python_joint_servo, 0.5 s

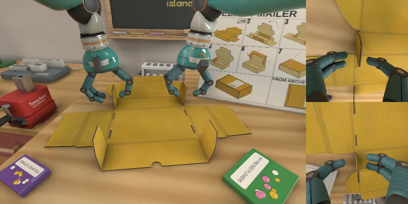R joints 86 32 -71 55 86 -76 -55, 598 -96 40, -1 12 -99, -9 99 12, 45, tips 0 -34 130, 12 28 130, -12 28 131. L joints 100 40 -104 67 -70 56 -43, 579 120 38, 2 -12 -99, 9 -99 12, 42, tips 0 29 130, 12 -28 131, -12 -32 131. Torso joints 458. Base. Head 0 32. Camera 197 0 266, 85 0 -53, 0 -100 0
right.servo_j([1.494, 0.554, -1.242, 0.968, 1.496, -1.327, -0.966])
right.gripper.move(0.045)
right.move_thumb(0.000, -0.034, 0.130)
right.move_index(0.012, 0.028, 0.130)
right.move_middle(-0.012, 0.028, 0.131)
left.servo_j([1.742, 0.690, -1.821, 1.171, -1.214, 0.983, -0.753])
left.gripper.move(0.042)
left.move_thumb(0.000, 0.029, 0.130)
left.move_index(0.012, -0.028, 0.131)
left.move_middle(-0.012, -0.032, 0.131)
torso.move(0.458)
base.move(0.000, 0.000, 0.000)
head.move(0.001, 0.559)

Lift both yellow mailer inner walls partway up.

right.servo_j([1.356, 0.867, -1.230, 1.385, 1.464, -1.302, -0.874])
right.gripper.move(0.041)
right.move_thumb(0.000, -0.030, 0.130)
right.move_middle(-0.012, 0.028, 0.130)
left.servo_j([1.755, 0.968, -1.920, 1.575, -1.358, 0.869, -0.619])
left.gripper.move(0.040)
left.move_thumb(0.000, 0.029, 0.129)
left.move_middle(-0.012, -0.028, 0.131)
torso.move(0.459)
